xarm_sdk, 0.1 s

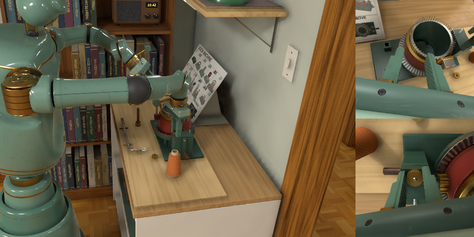R 577 -25 129, 0 0 -100, -26 96 0, 25. L 530 180 240, 71 -28 -65, -37 -93 0, 35. Base. Camera 282 -1269 882, 20 85 -48, 98 -20 6
right.set_servo_cartesian([577.2, -25.4, 129.0, -180.0, -0.2, -164.7])
right.set_gripper_position(189)
left.set_servo_cartesian([530.1, 180.4, 240.1, -179.7, -49.5, -22.0])
left.set_gripper_position(267)
base.move(0.0, 0.0, 0.0)

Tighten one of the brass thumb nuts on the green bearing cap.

right.set_servo_cartesian([577.6, -25.7, 128.4, -180.1, -0.2, -190.4])
right.set_gripper_position(0)
left.set_servo_cartesian([530.1, 180.2, 240.1, -179.7, -49.5, -22.0])
base.move(0.1, 0.1, 0.0)
